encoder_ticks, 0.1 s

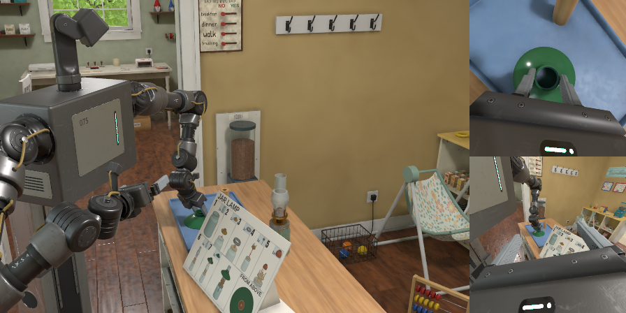R joints 28 50 -26 142 -42 19 -125, 314 -87 1241, -11 99 -7, 94 13 31, 110. L joints 36 79 -120 117 0 -67 -13, 164 573 832, 15 50 -85, 96 -29 0, 48. Torso joints 879. Camera 909 -1031 1712, -33 88 -34, 94 34 -1
2367,2618,1750,3669,1567,2266,628,110,2458,2949,686,3380,2051,1287,1896,48,879

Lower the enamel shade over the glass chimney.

2366,2618,1750,3670,1568,2267,627,110,2467,2974,694,3411,2037,1280,1890,38,880
